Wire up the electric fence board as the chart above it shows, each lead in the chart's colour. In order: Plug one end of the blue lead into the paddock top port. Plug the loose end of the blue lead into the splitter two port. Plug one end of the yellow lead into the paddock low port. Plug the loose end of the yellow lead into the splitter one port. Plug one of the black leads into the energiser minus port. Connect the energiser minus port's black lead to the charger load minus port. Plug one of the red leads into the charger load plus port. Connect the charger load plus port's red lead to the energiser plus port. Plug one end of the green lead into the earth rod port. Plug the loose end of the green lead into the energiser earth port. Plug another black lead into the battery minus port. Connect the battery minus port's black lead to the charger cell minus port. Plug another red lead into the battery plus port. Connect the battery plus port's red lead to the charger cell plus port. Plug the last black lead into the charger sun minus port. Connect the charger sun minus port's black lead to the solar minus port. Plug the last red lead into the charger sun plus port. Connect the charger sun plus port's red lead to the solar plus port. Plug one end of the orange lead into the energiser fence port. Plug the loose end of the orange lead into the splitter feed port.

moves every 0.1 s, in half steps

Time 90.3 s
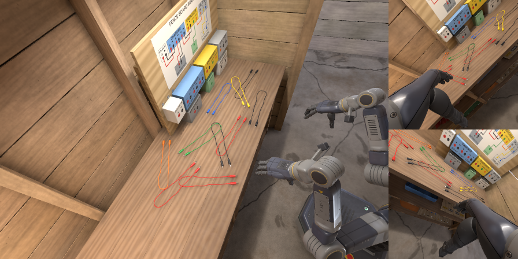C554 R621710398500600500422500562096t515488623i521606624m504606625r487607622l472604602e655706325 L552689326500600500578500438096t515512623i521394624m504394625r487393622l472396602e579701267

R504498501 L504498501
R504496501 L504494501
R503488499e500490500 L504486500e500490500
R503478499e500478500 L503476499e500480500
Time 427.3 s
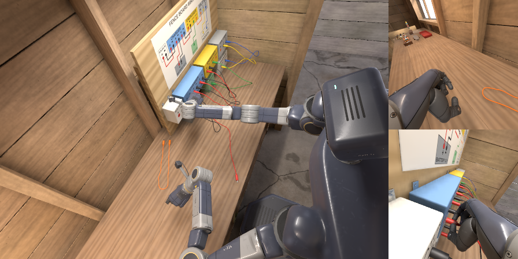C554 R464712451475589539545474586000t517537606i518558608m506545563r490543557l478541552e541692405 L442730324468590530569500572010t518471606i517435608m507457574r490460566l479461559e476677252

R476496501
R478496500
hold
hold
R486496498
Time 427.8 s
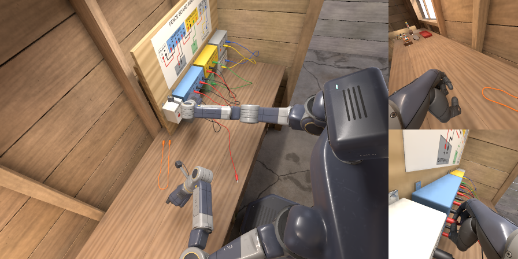C554 R463712452475589539545474586000t516538605i518559609m506545563r490543556l478542551e539691404 L442730324468590530569500572010t518471606i517435608m507457574r490460566l479461559e476677252

R494496500
R504496500
R509496499
R512494498
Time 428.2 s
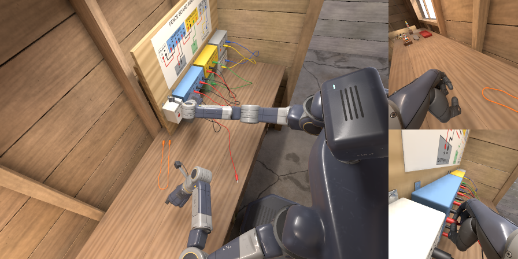C554 R463712452474588539544475586000t517538606i518559608m506545563r490543556l478542551e541693405 L441730324468590530569500573010t518471606i517435608m507457574r490460566l479461559e476677252

hold
hold
Rt503521484i505476483
Rt501508496i502491496
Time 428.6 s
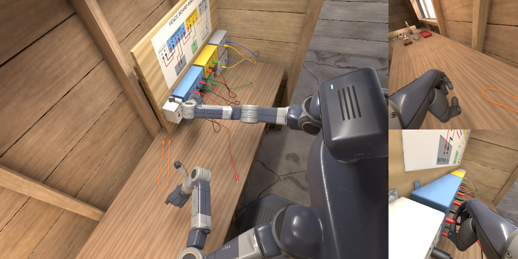C554 R463712452475588539543474586000t518538606i518558608m506545563r490543556l478542551e541693405 L441730324468590530569500573010t518471606i517435608m507457574r490460566l479461559e476677251

Rt500499500i500501500
R507496499t500498500i499502500
Rt500497499i499504499
Rt500496500i499504500
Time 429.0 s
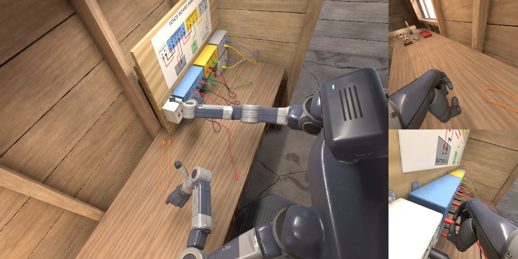C554 R464711451475588539544474586003t518535606i518560609m506545563r490543556l478542551e542693405 L441730324468590530569500573010t518471606i517435608m507457574r490460566l479461559e476676251

Rt499493501i499505499m500499505r500500503l500498503
Rt500495500m500498507r500499504l500499503
Rm500498508r500498507l501498506
Rm500500506r500499504l500499504
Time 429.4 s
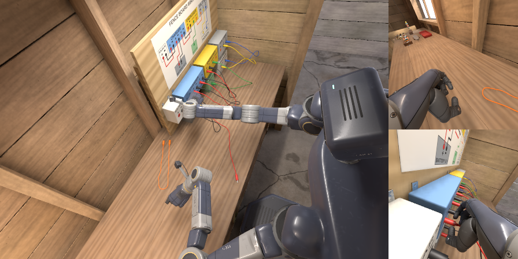C554 R464712452475588539544474586010t518529606i517565608m506543570r490542560l478541554e542693405 L441730324468590530569500573010t518471606i517435608m507457574r490460566l479461559e476677252

R503496499m500501504r500501503l500500503
R501490496r500500502l500500502
R502484494r500500502
R507476492m500500501
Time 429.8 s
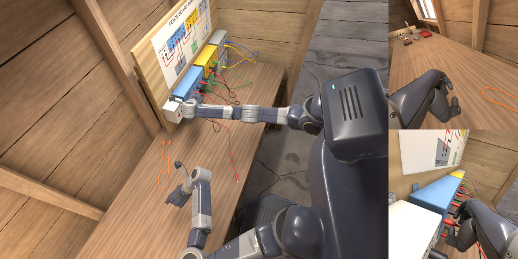C554 R464710451474588539544474586011t518529606i517565608m506544573r490541564l478540558e541693405 L441730324468590530569500573010t518471606i517435608m507457574r490460566l479461559e476677252

R516468487r500499501l501500501
R532466474500498500500r500499501
R550470457500494500500e528520516
R567480434499490502500r500500501l500499501
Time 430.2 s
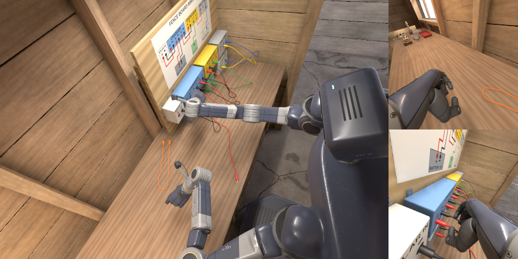C554 R470703446473588539542474587011t518529606i517566608m506543574r490540565l479540559e545695408 L441730324468590530569500573010t518471606i517435608m507457574r490460566l479461559e476677252

R581492412497484501500r500500501
R582502399497474501500e554576472
R578510398496466500500e557590443
R576518401494458500500e568584443
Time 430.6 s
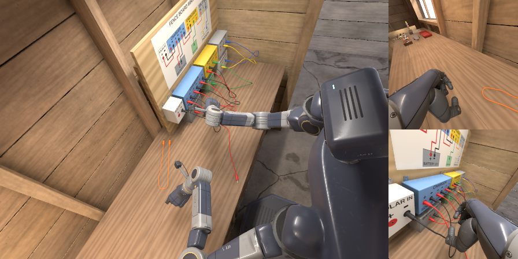C554 R486703425466588531526477594011t518529606i517566608m506543574r490540566l478539560e557711403 L441730324468590530569500573010t518471606i517435608m507457574r490460566l479461559e476677252

R571524404494452500500e581570455
R567528408493448501500e589562456
R562528411493446501500
R559526412492444499500
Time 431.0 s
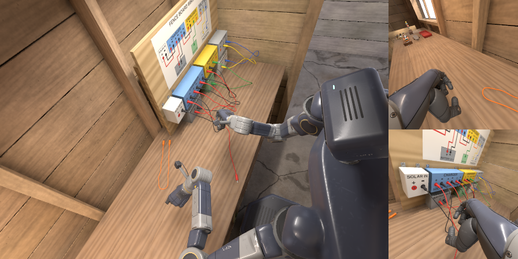C554 R501709405456589512489481598011t518529606i517566608m506543574r490540566l478539560e576725392 L441730324468590530569500573010t518471606i517435608m507457574r490460566l479461559e476677252

R559526414493446497500
R553524422494452498500
R546520430494458500500
R540518434494460500500
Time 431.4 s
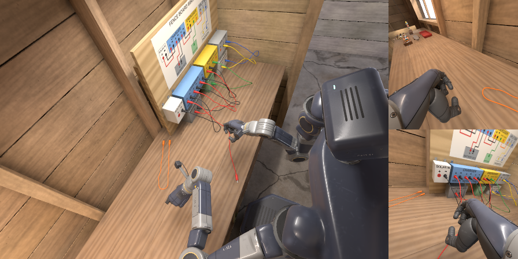C554 R512714387457590492454486588011t518529606i517566608m506543574r490540566l478539560e596732366 L441730324468590530569500573010t518471606i517435608m507457574r490460566l479461559e476677252

R541524430494454498500e567474339
R539534430493448495500
R530542437493446495500
R516546450495446496500
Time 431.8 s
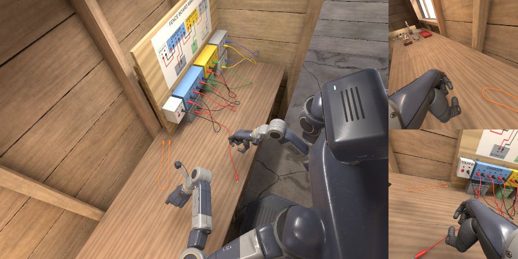C554 R520720372466590473425492566011t518529606i517566608m506543574r490540566l478539560e609726337 L441730324468590530569500573010t518471606i517435608m507457574r490460566l479461559e476677252

R502554462496446494500
R493556469496446494500
R488558471496446494500
R489560474496448494500
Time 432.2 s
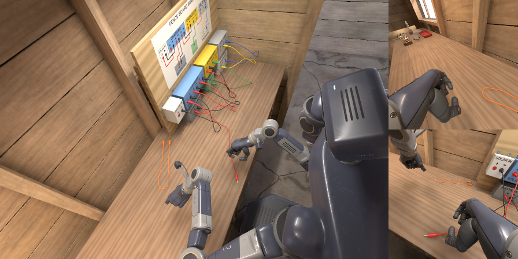C554 R519733364484590460405497531011t518529606i517566608m506543574r490540566l478539560e608727340 L441730324468590530569500573010t518471606i517435608m507457574r490460566l479461559e476677252

R489560478498454495500
R492556482497464497500
R497546490499480497500
R501534498501492498500
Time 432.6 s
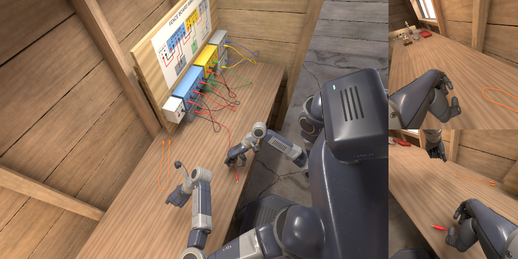C554 R518745360498590456400500505011t518529606i517566608m506543574r490540566l478539560e605729346 L441730324468590530569500573010t518471606i517435608m507457574r490460566l479461559e476677252

R503518499
R503506499
hold
R502500501
hold
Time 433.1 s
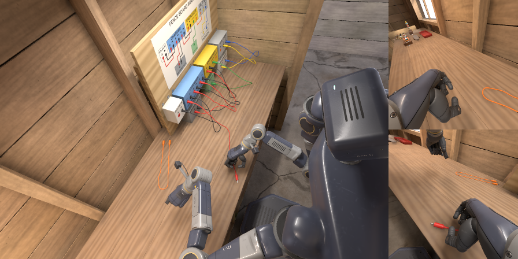C554 R518747360499590456400501504011t518529606i517566608m506543574r490540566l478539560e606729345 L441730324468590530569500573010t518471606i517435608m507457574r490460566l479461559e476677252

hold
R501514481499492502500
R502530464499486502500
R500532461500486500500
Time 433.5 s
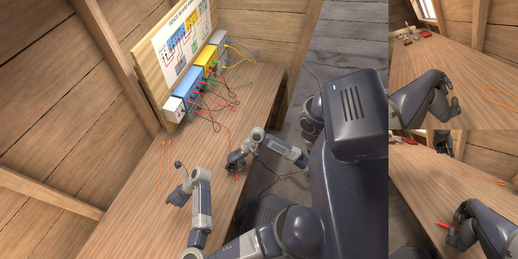C554 R518752355501590456400500498011t518529606i517566608m506543574r490540566l478539560e607729344 L441730324468590530569500573010t518471606i517435608m507457574r490460566l479461559e476677252

R499526470502490501500
R500522483
R502520494499498502500
R502520501
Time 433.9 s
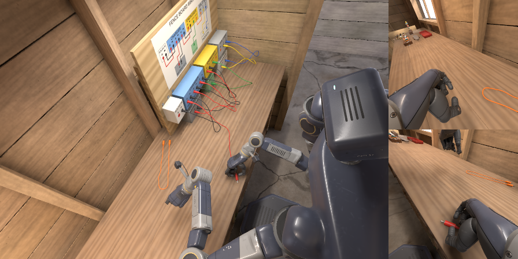C554 R517757352502590456400500494011t518529606i517566608m506543574r490540566l478539560e608728343 L441730324468590530569500573010t518471606i517435608m507457574r490460566l479461559e476677252

R502518501500500500500
R502514501
R502508501
R503504499
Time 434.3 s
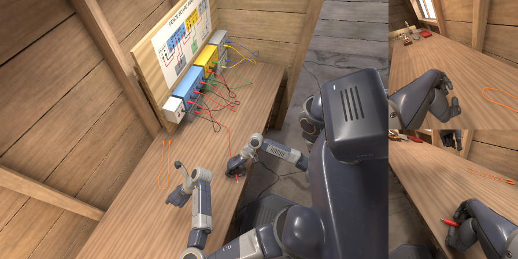C554 R517759352502590456400500494011t518529606i517565608m506543574r490540566l478539560e609728342 L441730324468590530569500573010t518471606i517435608m507457574r490460566l479461559e476677252

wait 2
Ri500499500
Rt500504500i501496500
R502500501i501495500
Rt500504500
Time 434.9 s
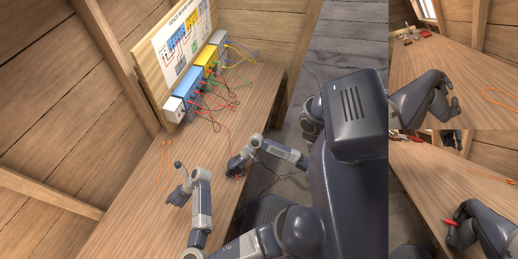C554 R517759352502590456400500494007t518531606i518562608m506543574r490540566l478539560e609728342 L441730324468590530569500573010t518471606i517435608m507457574r490460566l479461559e476677252

Ri500495500
Rt499502500i500495500
hold
Rt500499500i500499500
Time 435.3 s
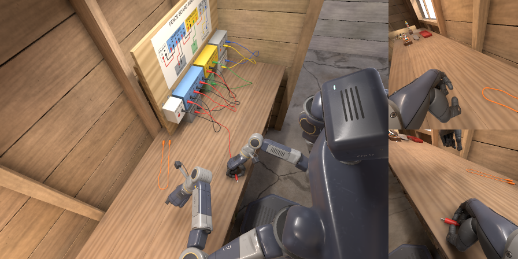C554 R517759352502590456400500494002t518533606i518558608m506543574r490540566l478539560e609728342 L441730324468590530569500573010t518471606i517435608m507457574r490460566l479461559e476677252

Rt500504497i501496497m500500498r500500498l501501498
Rt501509496i502492495m500500497r500500497
Rm500500497l501500497
Rt501505498i501495498m500500497r500500497l501500497
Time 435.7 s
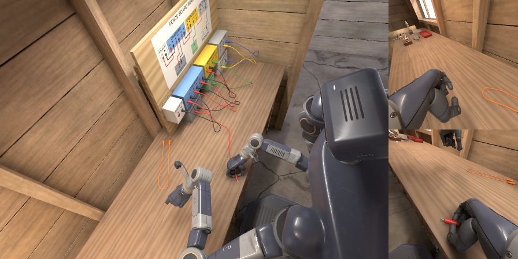C554 R517760352502590456400500494001t518535605i519557607m507544571r490540564l479540557e609728342 L441730324468590530569500573010t518471606i517435608m507457574r490460566l479461559e476677252

Rt500504499i500496499m500500497r500500497
Rm500500497r500500497l500500498
Rm500500497r500500497l500500498
Rt501504498m500500497l500500498
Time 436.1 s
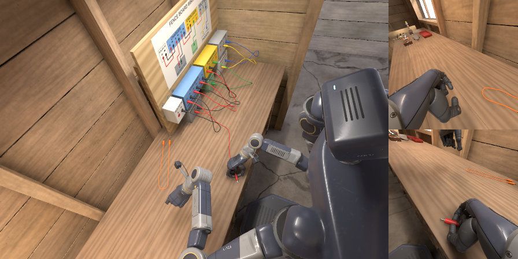C554 R517759352502590456400500494001t518534606i519557608m507544568r490540560l479539554e609728342 L441730324468590530569500573010t518471606i517435608m507457574r490460566l479461559e476677252

R503498499m500500497r500501497l500501498
R503492499
R503484499m500501497l500501498e495498496
R502472501499502502500r500501498e494500498
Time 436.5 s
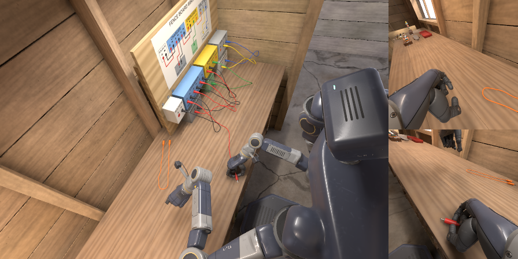C554 R517758352502590456400500494001t518534606i518557608m507544564r490541558l479541552e608727342 L441730324468590530569500573010t518471606i517435608m507457574r490460566l479461559e476677252

R502462501499504502500
R502446505501510503500
R499432513500516504500r499502499l500501500
R493422527500532506500
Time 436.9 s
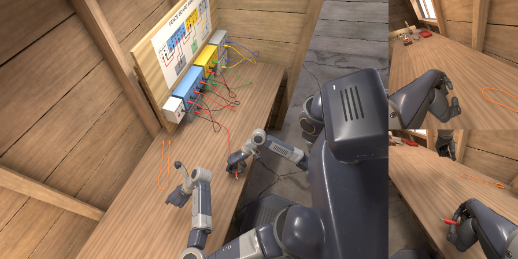C554 R517747353497590456400498502002t518534606i518557608m507545563r490542556l478541551e608728342 L441730324468590530569500573010t518471606i517435608m507457574r490460566l479461559e476677252

R488420540500546511500
R488422547503550514500
R488426547504552512500t500505498i501494497
R486428546504552510500t500504498i501495497e492502503
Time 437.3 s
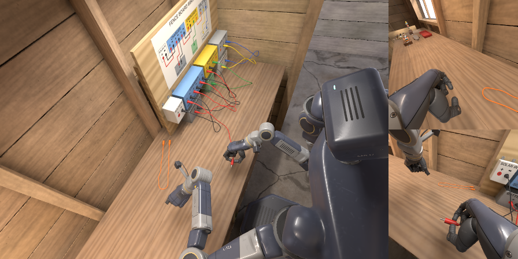C554 R513730363475589463408489537001t518534606i518557608m507545563r490543556l478542551e609727341 L441730324468590530569500573010t518471606i517435608m507457574r490460566l479461559e476677252

R484430545506552511500e485508520
R484430545508552512500i501496498e478518549
R484432545509552510500t501504498
R481442546508552507500t501505498i501495498
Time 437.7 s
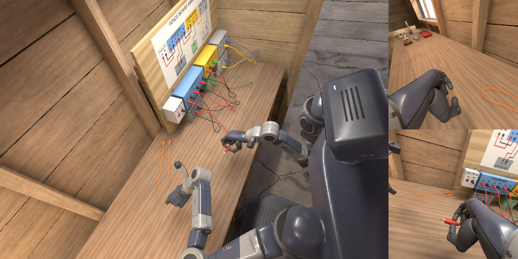C554 R508715373457588481430480568001t518534606i519557608m507545563r490543556l478542551e603731352 L441730324468590530569500573010t518471606i517435608m507457574r490460566l479461559e476677252

R475454550510552508500t501507497i501493496e419510659
R467464556510552506500t501508496i501492495e403490644
R460472557510552506500t501509496i502491495e396474613
R455480559512552507500t501510495i502490495e402466581
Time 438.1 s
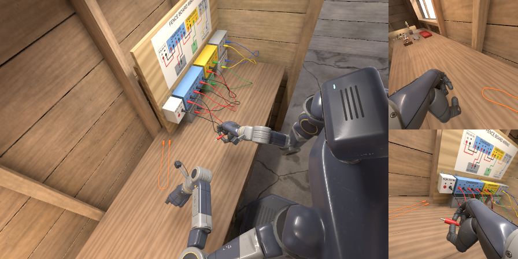C554 R501707386450586507461471588001t518535606i519557607m507545563r490543556l478542551e583730381 L441730324468590530569500573010t518471606i517435608m507457574r490460566l479461559e476676252

R451488562513554505500t501507497i501493497
R449492563512554503500t501504498i500496498l500500499e413466529
R447492563513552501500e418470499
R447494563513552499500e422474479
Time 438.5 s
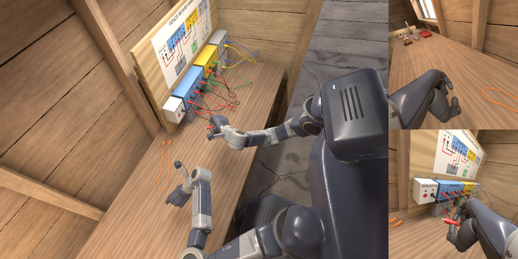C554 R489704401456583534499462592001t518534606i518557608m507545563r490543556l478542550e564722388 L441730324468590530569500573010t518471606i517435608m507457574r490460566l479461559e476677252

R444498564513552499500l501500500e424472469
R437504565512546498500e424468463
R429512564510542497500t500506497i501494496e424458469
R426522556508530497500t500507497i501493496
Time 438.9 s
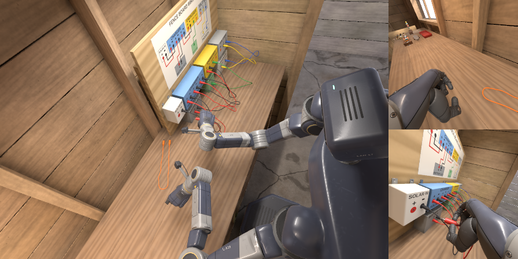C554 R475705415473580554531454583001t518534606i519557608m507545563r490543556l478542550e548715381 L441730324468590530569500573010t518471606i517435608m507457574r490460566l479461559e476677252

R427530546505516498500t501508496i502492495
R437530537502508501500t501509495i502491495
R452522528502504501500t501510495i502490495
R468514520
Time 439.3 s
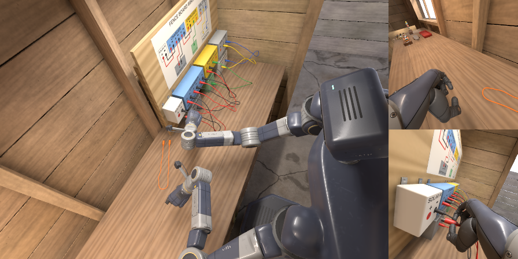C554 R461711424480578559538451578001t518535606i519557607m507545563r490543556l478542550e537705379 L441730324468590530569500573010t518471606i517435608m507457574r490460566l479461559e476677252

R482508512500500500500t501511495i502489495
R491504507t501510496i502491495
Rt500506498i499494497
R501500503t501505498i497495497
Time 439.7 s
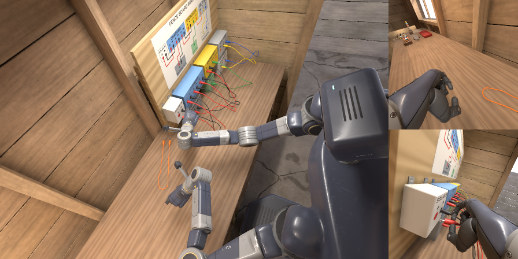C554 R458712425480578559538451578001t518534606i521556608m507545563r490543556l478542550e535703379 L441730324468590530569500573010t518471606i517435608m507457574r490460566l479461559e476677252

hold
hold
Rt501506497i500495498
R504498501
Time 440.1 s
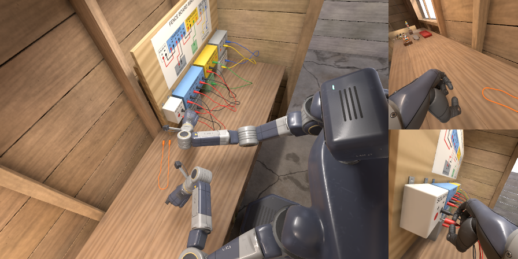C554 R458712425480578559538451578001t518534607i519556608m507545563r490543556l478542550e535703379 L441730324468590530569500573010t518471606i517435608m507457574r490460566l479461559e476677252

R506498502 B500501500
R507498505 B500503500
R508498507 B500505500
R507498509 B500506500
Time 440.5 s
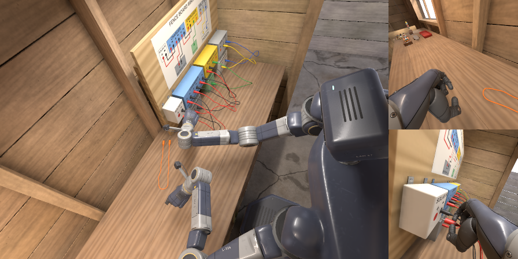C554 R458712426480578559538451579001t518534606i518557608m507545563r490543556l478542550e535703379 L441730323468590530569500573010t518471606i517435608m507457574r490460566l479461559e476677251

R508498512 B500507500
R509500515 B500508500
R512500518 B500510500
R512498518 B500511500
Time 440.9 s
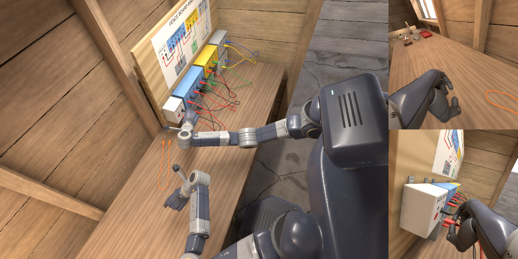C554 R458712426480578559538451579001t518534606i518557608m507545563r490543556l478542550e535704377 L439730320468590530569500573010t518471606i517435608m507457574r490460566l479461559e474677247

R512498518 B500512500
R513498520 B500512500
R516498526 B500513500
R516498526 B500514500
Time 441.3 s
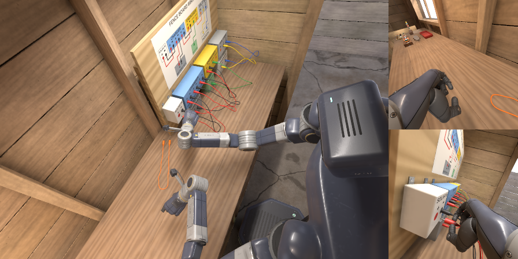C554 R458712425480578559538451579001t518534606i518557608m507545563r490543556l478542550e534706375 L437730315468590530569500573010t518471606i517435608m507457574r490460566l479461559e472677243

R517500526 B500515500
R516498526 B500516500
R517498528 B500516500
R517498528 B500517500
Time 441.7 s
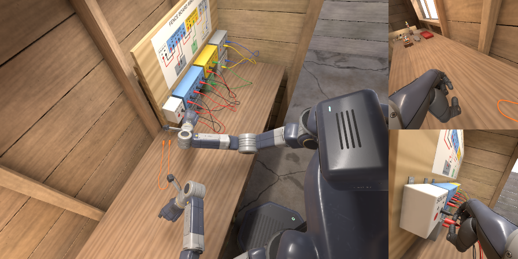C554 R458712425480578559538451579001t518534606i518557608m507545563r490543556l478542550e534707371 L434730309468590530569500573010t518471606i517435608m507457574r490460566l479461559e469677236

R518498529 B500517500
R518498529 B500517500
R518498529 B500516500
R516500530 B500516500
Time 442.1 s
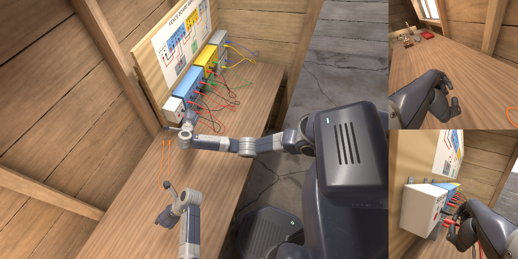C554 R458712425480578559538451579001t518534606i518557608m507545563r490543556l478542550e533709367 L431730302468590530569500573010t518471606i517435608m507457574r490460566l479461559e466677230

R516500530 B500516500
R517500528 B500516500
R517498526 B500516500
R516498524 B500515500
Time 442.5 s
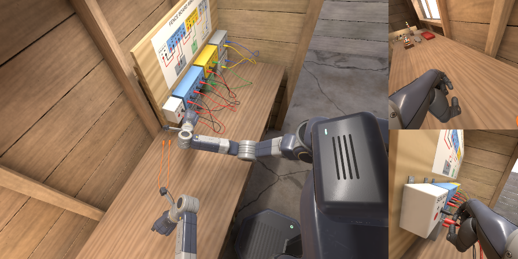C554 R458712425480578559538451579001t518534606i518557608m507545563r490543556l478542550e533710363 L428730296468590530569500573010t518471606i517435608m507457574r490460566l479461559e463677224

R514498523 B500514500
R514498523 B500513500
R514498523 B500512500
R513500520 B500511500
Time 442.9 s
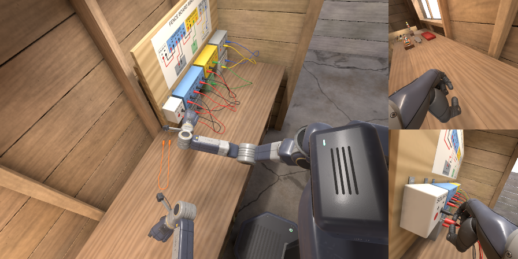C554 R458712425480578559538451578001t518534606i518557608m507545563r490543556l478542550e532710360 L425730291468590530569500573010t518471606i517435608m507457574r490460566l479461559e460677218

R512500518 B500510500
R511498515 B500510500
R510498513 B500508500
R509498510 B500507500
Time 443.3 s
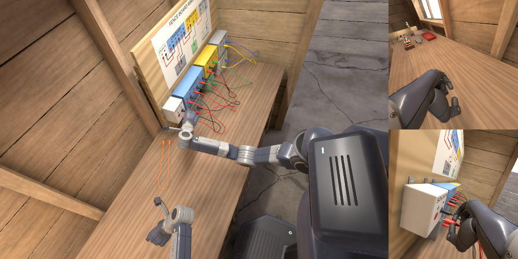C554 R458712425480578559538451579001t518534606i518557608m507545563r490543556l478542550e531711357 L423730287468590530569500573010t518471606i517435608m507457574r490460566l479461559e458677215

R507498509 B500505500
R505500509 B500504500
hold
R504498501
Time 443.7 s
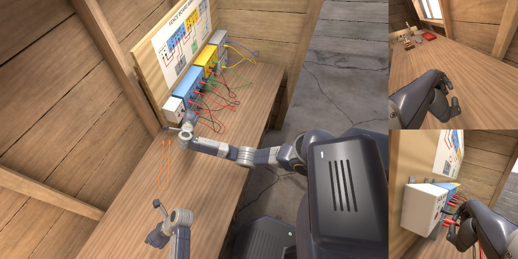C554 R458712425480578559538451579001t518534606i518557608m507545563r490543556l478542550e531711356 L423730285468590530569500573010t518471606i517435608m507457574r490460566l479461559e457677213

hold
hold
hold
hold
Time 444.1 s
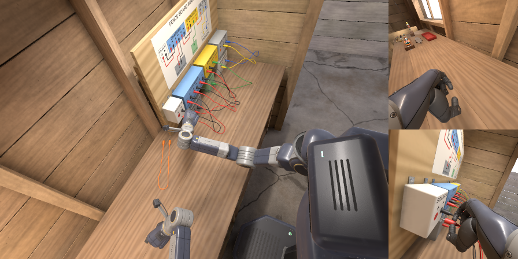C554 R458712425480578559538451579001t518534606i518557608m507545563r490543556l478542550e531711356 L423730285468590530569500573010t518471606i517435608m507457574r490460566l479461559e457677213

R496498499500508500500
R492496499500514500500
R491496501500510500500
R492498503
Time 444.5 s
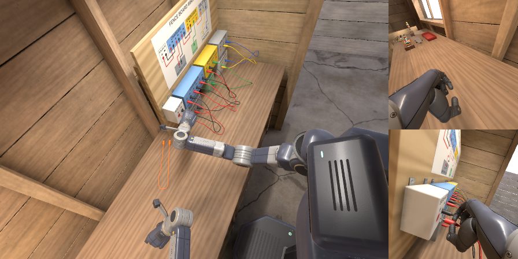C554 R456712426484578560543451576001t518534606i518557608m507545563r490543556l478542550e527707356 L423730285468590530569500573010t518471606i517435608m507457574r490460566l479461559e457677213

R491498505
R494498504
R496498505
R496498505
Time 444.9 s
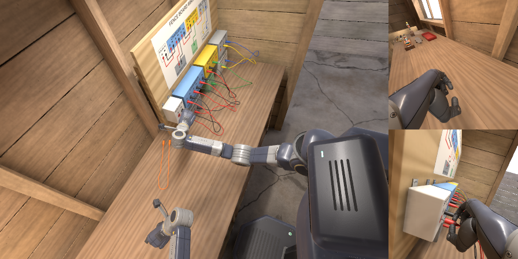C554 R454712427484578560543451576001t518534606i518557608m507545563r490543556l478542550e525705356 L423730285468590530569500573010t518471606i517435608m507457574r490460566l479461559e457677213

hold
Ri501493496
Rt502507497i502492495
Rt502509496i502491494
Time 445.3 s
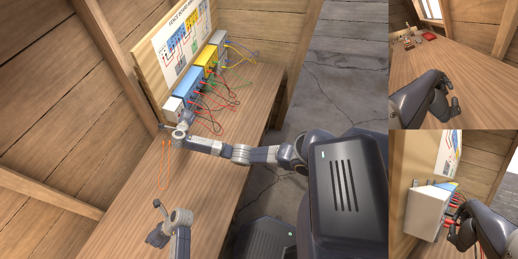C554 R454711427484578560543451576001t518534606i519556608m507545563r490543556l478542550e525705357 L423730285468590530569500573010t518471606i517435608m507457574r490460566l479461559e457677213

R498498499t502513494i502488492r500500501l500500501
R493498501t503522487i504481486m500500501r500499501
R487500501t505529479i505474477
R483502500i503473475
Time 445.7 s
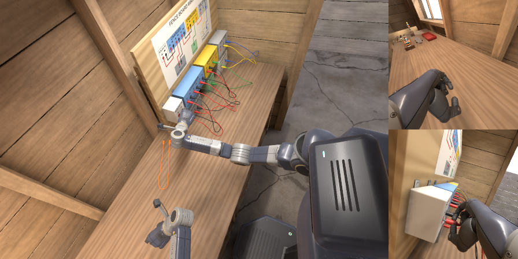C554 R453711427484578560543451576000t516536606i519557608m507545564r490543557l478542551e524704357 L423730285468590530569500573010t518471606i517435608m507457574r490460566l479461559e457677213

R480502501500500500500t508529479m500500499r500500499
R480502501i507472476
R478500500r500501499
R478500502
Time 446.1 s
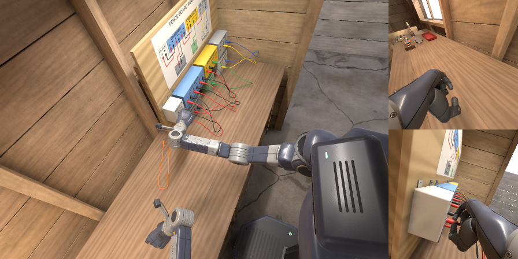C554 R451712427485578560544451575000t516538605i518559608m507545563r490543556l478542551e522701356 L423729285468590530569500572010t518471606i517435608m507457574r490460566l479461559e457677213

Rt507526479
hold
hold
R498496499
